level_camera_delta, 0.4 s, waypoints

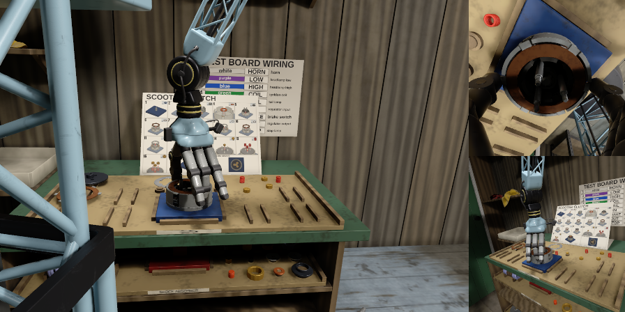R -104 321 835, 0 100 1, 59 0 -81, 116, tips 0 -72 176, 30 114 166, 0 67 178, -30 106 171. Camera 405, 1 28 96, 100 -4 0

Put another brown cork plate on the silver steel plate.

R500506500500500500485t500504501i500501500m500494500r500500500
